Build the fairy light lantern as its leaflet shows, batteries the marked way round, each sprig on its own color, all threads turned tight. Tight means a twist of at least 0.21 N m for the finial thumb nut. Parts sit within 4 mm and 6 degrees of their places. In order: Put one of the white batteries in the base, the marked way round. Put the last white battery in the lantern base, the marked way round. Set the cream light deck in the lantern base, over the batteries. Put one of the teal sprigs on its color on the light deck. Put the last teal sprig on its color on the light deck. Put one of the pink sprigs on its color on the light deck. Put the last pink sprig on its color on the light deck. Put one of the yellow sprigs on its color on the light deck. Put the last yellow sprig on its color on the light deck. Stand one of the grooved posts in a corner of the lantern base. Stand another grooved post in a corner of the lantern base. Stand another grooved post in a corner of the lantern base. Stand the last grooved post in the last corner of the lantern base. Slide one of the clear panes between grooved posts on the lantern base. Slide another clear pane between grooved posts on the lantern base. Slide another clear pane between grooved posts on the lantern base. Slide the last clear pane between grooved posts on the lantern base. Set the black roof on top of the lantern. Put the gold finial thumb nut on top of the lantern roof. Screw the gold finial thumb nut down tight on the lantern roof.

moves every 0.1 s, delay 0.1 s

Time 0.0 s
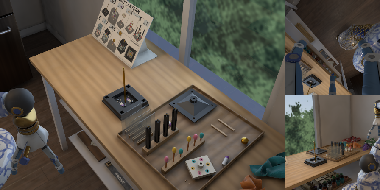C543 R415717403500600500413500550142t500418647i571541647m429541647e336672404

hold
R500497500
R500491500e500491500
R500483500e500482500
R500476500e500477500
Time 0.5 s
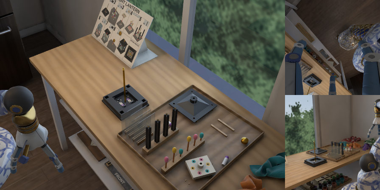C543 R415715403500600500413500550142t500418647i571541647m429541647e336670404

R500473500e501477501
R500474501e501478501
R500479501e500479500
R500480500e500479500
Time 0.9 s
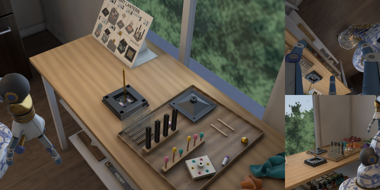C543 R415704403500600500413500550142t500418647i571541647m429541647e336661404

R500480500e500479500
R500484500e499480498
Re499488498
hold
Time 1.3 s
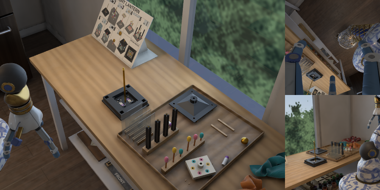C543 R415697403500600500413500550142t500418647i571541647m429541647e336651403

hold
hold
hold
hold
B502496497
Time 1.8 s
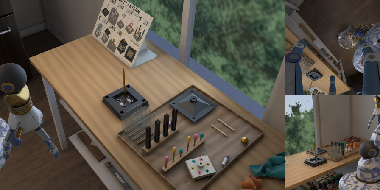C543 R415697403500600500413500550142t500418647i571541647m429541647e336651404

B506488493
B510479487
B514471482
B518463477
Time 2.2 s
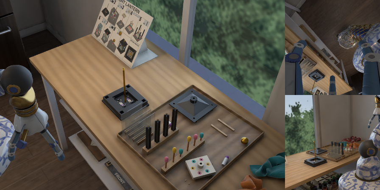C543 R421697400500600500415500552142t500418647i571541647m429541647e340651403

B522455473
B524449469
B526444466
B528440463
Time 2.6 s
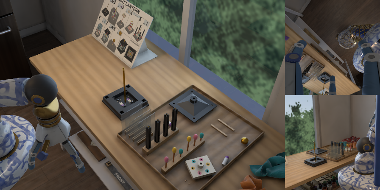C543 R439697390500600500419500559142t500418647i571541647m429541647e357651400

B530437461
B530435460
B530435460
B529436461
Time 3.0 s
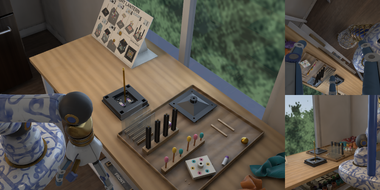C543 R461697374500600500427500568142t500418647i571541647m429541647e381651393

B529439463
B527442465
B525447468
B522453471
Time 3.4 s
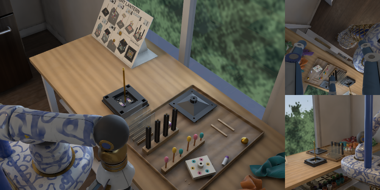C543 R483697355500600500435500576142t500418647i571541647m429541647e408651382

B519461475
B516468480
B512476485
B507485491
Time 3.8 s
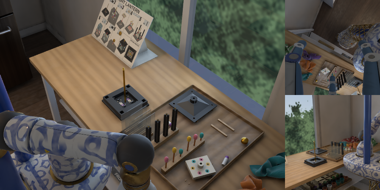C543 R492697345500600500439500580142t500418647i571541647m429541647e418651377

B503493496
hold
hold
hold
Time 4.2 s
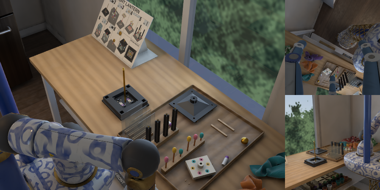C543 R494697342500600500440500580142t500418647i571541647m429541647e422651375

hold
R501498501
R503492505499503498500
R507482512496507495500
R512470523494511492500
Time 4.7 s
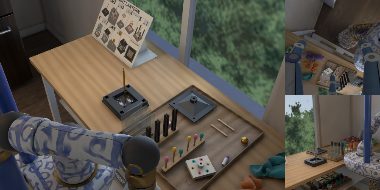C543 R495695344502600499443502582142t500418647i571541647m429541647e421650375

R520461535492514490500
R527458548492517488500
R535461561493520487500e507476550
R543471573495521487500e515477556
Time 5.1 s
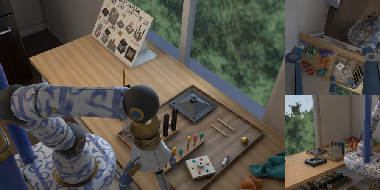C543 R505679359515598485464520591142t500418647i571541647m429541647e421642389

R551488582497521489500e525481559
R556510587500522491500e534486558
R557533587504523494500e543492553
R554554583509523497500
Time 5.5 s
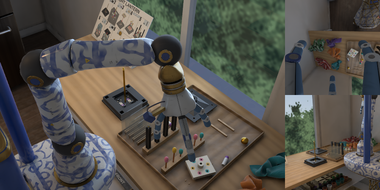C543 R527676393522594474498527596142t500418647i571541647m429541647e431634414

R547570576512523500500e553505535
R537578567513523503500e553510525
R526580556515524505500e551513515
R517574548515522506500e544514508
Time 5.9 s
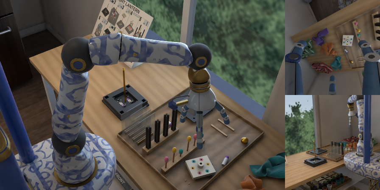C543 R545706423512598482531513594142t500418647i571541647m429541647e454636429

R509563539514520506500e537513501
R503548530511516505500e528511498
R501532520508512504500e518508497
R500517511505506502500e509505497
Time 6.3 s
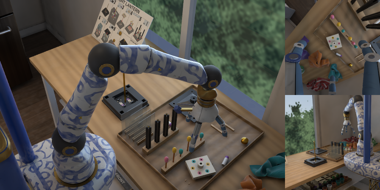C543 R549732440500600498557502582142t500418647i571541647m429541647e472642431

hold
hold
R500499500
hold
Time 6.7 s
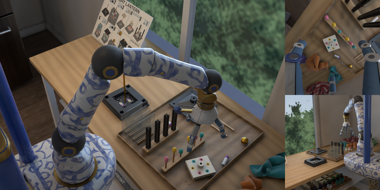C543 R549733441500600500558500581142t500418647i571541647m429541647e473643431

R499499501500501500500t500504500i497498500m503498500
R497497504500502500500t500509500i492495500m508495500
R493495509500503500500t500512500i490494500m510494500
R487493516500506500500t500510500i491495500m509495500
R482491524500510500500t500508500i491495500m509495500
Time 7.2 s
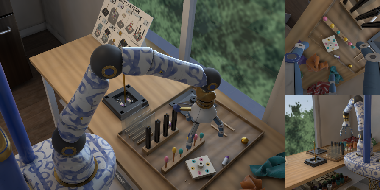C543 R547732443500600500560500580130t500427647i563536647m437536647e472642431

R479491531500513500500t500506500i491495500m509495500
R479493535500514501500t500505500i491495500m509495500
R480495535500514501500t500506500i491495500m509495500
R482497535500514500500t500507500i491495500m510495500
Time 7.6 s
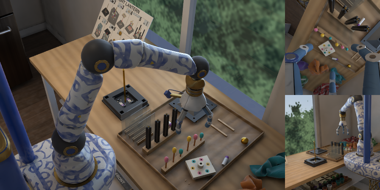C543 R540729455500600500573500568108t500436647i553530647m447530647e466640434

R483499534501515500500t500508500i490495500m510494500
R484501533501515500500t500508500i490494500m510494500
R485503532500515501500t500508500i490494500m510494500
R486505532500514501500t500508500i490494500m510494500
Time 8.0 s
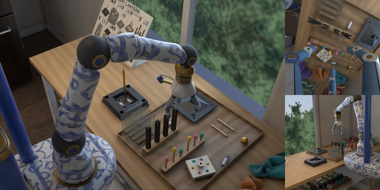C543 R532728469501600500586500551085t500445647i542524647m458524647e462639437

R488507531500514500500t500508500i489494500m511494500
R488510530501515500500t500510500i489494500m511494500
R489513529501515500500t500512500i489493500m511493500
R490517528500515500500t500512500i489493500m511493500
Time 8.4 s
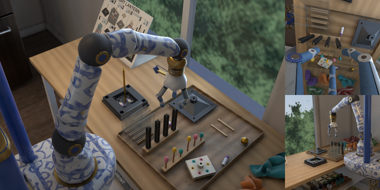C543 R527731483500600500595500531060t500455647i530517647m471517647e463640442

R491520526500514500500t500513499i488493499m512493499
R492524523501514500500t500513499i494497499m506497499
R493528519501515500500t500513500i494497500m506497500
R494531516500515500500t500512500m503498500
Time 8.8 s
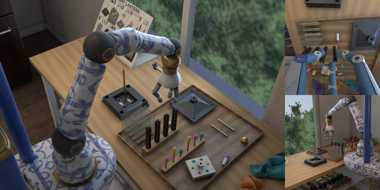C543 R523741495500600500600500508028t500473646i517510647m483510647e466644450

R495534513500515500500t500501500i497498499m503498499
R496537510501514500500t500507497i488493494m512493494
R497539507501514500500t500503500i499499500m501500500
R498540504500514499500t500505498i495497498m504498498
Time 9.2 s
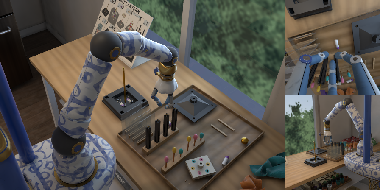C543 R521756500500600500599500486012t500481645i510506644m490506644e471649458

R498537502500512499500t500509496i491495495m509495495
R499532501501510499500t500501501i503502502m496502502
R500522500501507500500t500500501i500500501m500500501
R500513500500504500500t500496503i507505503m493505503
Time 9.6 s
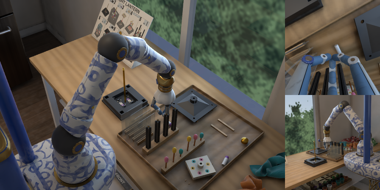C543 R521771501500600500595500470005t500487644i508504644m491505644e475654463

R499505500m496503502
hold
R500500500i502501501m498501501
hold
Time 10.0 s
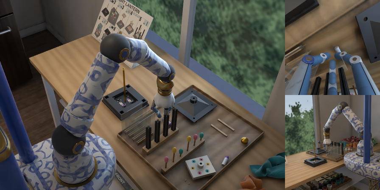C543 R521773501500600500595500467015t500485646i513508646m487508647e475655464

hold
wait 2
R500499500500502500500
R501498500500504500500
R502498501500508500500
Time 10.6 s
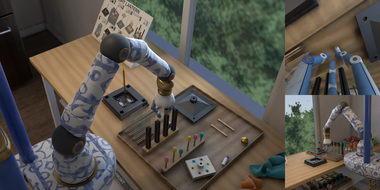C543 R521773501500600500594500465016t500484646i514508647m486508647e475655464

R504499503500511500500
R504500504500515500500
R504500505500518500500
R505500504500519500500
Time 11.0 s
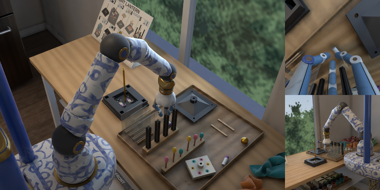C543 R522773503500600500586500449016t500484646i514508647m486508647e475656466

R505500504500519500500
R505500504500520500500
R504500504500520500500
R504499505500519500500
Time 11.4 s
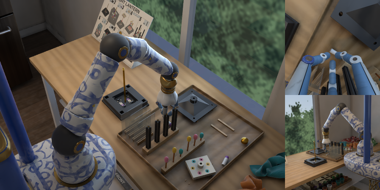C543 R524773504500600500568500427016t500484646i514508647m486508647e474657469

R505499504500519500500
R505499504500519499500
R505500504500519499500
R504500504500516500500
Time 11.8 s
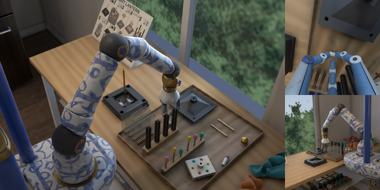C543 R526773506500600500545500411016t500484646i514508647m486508647e473659471

R504501504500513500500
R503501503500509500500
R501501501500506500500
R501501500
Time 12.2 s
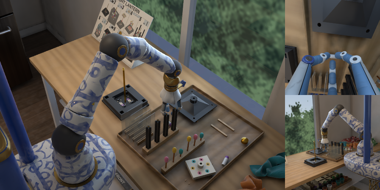C543 R528773508500600500529500404016t500484646i514508647m486508647e473661474

hold
R500500500
hold
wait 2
R500499500500499500500
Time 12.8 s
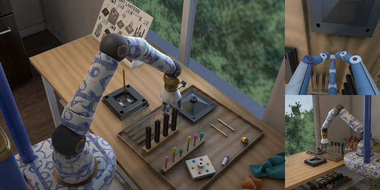C543 R528774508500600500528500404016t500484646i514508647m486508647e473661474

R500498500500497500500
R499497499500493500500
R498498499500489500500
R497499499500488500500
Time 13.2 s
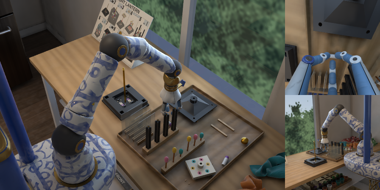C543 R528773507500600500534500406016t500484646i514508647m486508647e473660473

R497501499500489500500
R498502499500491500500
R500502499500494500500
hold
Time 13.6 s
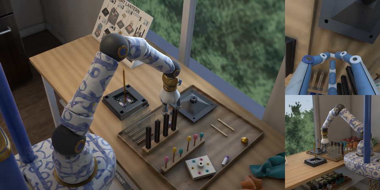C543 R527773507500600500549500413016t500484646i514508647m486508647e474660472

hold
hold
R500499500500502500500
R500498500500504500500
R500498501500506500500
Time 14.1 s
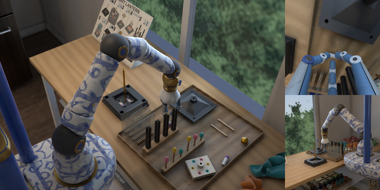C543 R527773507500600500546500411016t500484646i514508647m486508647e474660472

R501499502500508500500
R501501502500508500500
R501502501500506500500
hold
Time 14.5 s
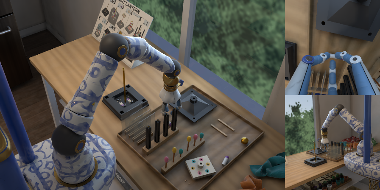C543 R527773508500600500538500407016t500484646i514508647m486508647e473660473

hold
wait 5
R500499499500499500500
R500498498500497500500
R499497497500493500500
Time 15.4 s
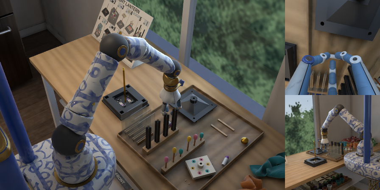C543 R527773508500600500537500407016t500484646i514508647m486508647e473660473

R498497497500490500500
R497498495500487500500
R497499494500484500500
R497499494500482500500
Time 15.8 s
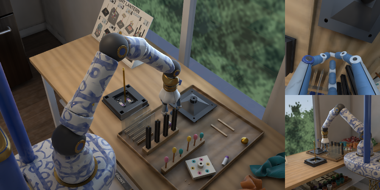C543 R527772506500600500549500413016t500484646i514508647m486508647e473659471

R496498494500482500500
R496498494500482500500
R496498494500483500500
R497499495500482500500
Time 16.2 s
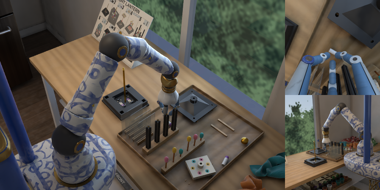C543 R525772504500600500570500429016t500484646i514508647m486508647e474657468

R496499495500482500500
R496499494500483500500
R496499494500483500500
R497500494500485500500
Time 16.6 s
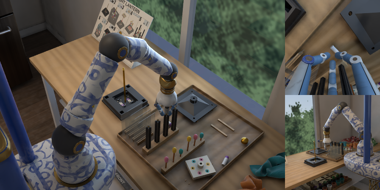C543 R523771501501600500588499452016t500484646i514508647m486508647e474654465

R498502495500488501500
R499502497500492501500
R499502499500496500500
R499501500500498500500
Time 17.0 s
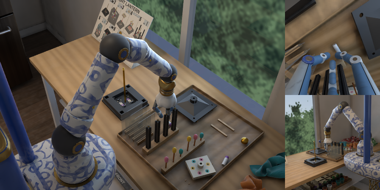C543 R522772499500600500594500466016t500484646i514508647m486508647e475654463

hold
hold
R502504501
R503509503
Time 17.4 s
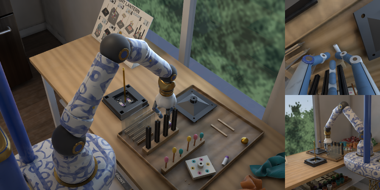C543 R522772500500600500595500468016t500484646i514508647m486508647e475654463

R505513504
R505513504
R503513503
R501511501
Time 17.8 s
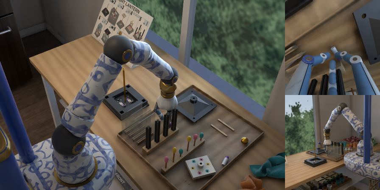C543 R524778501500600500595500467016t500484646i514508647m486508647e478659466

R499508499500500499500e504503500
R497505497
R495503495
R494502495
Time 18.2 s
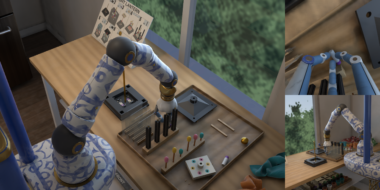C543 R524781501501600500595499468016t500484646i514508647m486508647e479659466

R496505496
R498507498
R499506499
hold
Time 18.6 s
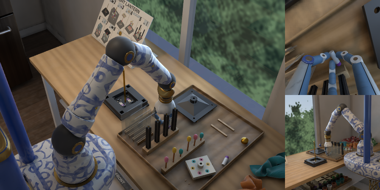C543 R522782499501600500595499468018t500484646i516509647m485507647e479659466

Rt500501500i497498499m503500499
Rt500503499i494497498m505498498
R500502500
R500500500
